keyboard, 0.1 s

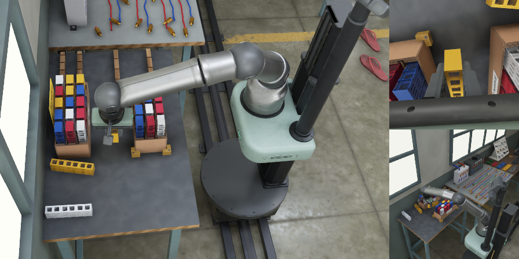R -133 1157 791, -1 98 19, -100 0 -7, 22. Base. Camera 2093, 8 81 57, 100 -9 0

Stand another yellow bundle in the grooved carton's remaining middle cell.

> d4 r18 w12 k4 x8
